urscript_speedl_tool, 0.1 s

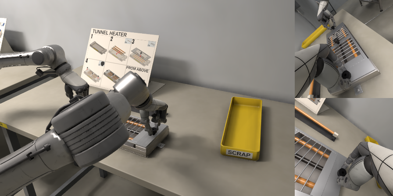R -13 547 828, 0 100 -1, 62 1 79, 8, tips 16 33 134, 17 68 135, 7 47 69, -11 45 61. L -311 547 1020, -1 100 0, -88 -1 48, 9, tips 15 -31 134, 16 -66 136, 7 -48 69, -11 -45 61. Base. Camera 605, -3 46 89, 100 6 0

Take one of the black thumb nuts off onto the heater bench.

speedl(in_tool([-0.002, 0.004, 0.000, 0.03, 0.01, -1.52]), a=5) # right
rq_move(255) # right
set_thumb([0.000, 0.000, 0.000]) # right
set_index([0.000, 0.000, 0.000]) # right
set_middle([0.000, 0.000, 0.000]) # right
set_ring([0.000, 0.000, 0.000]) # right
speedl(in_tool([0.002, -0.002, -0.004, 0.01, -0.02, -1.56]), a=5) # left
rq_move(255) # left
set_thumb([0.000, 0.000, 0.000]) # left
set_index([0.000, 0.000, 0.000]) # left
set_middle([0.000, 0.000, 0.000]) # left
set_ring([0.000, 0.000, 0.000]) # left
set_base([0.000, 0.000, 0.00])
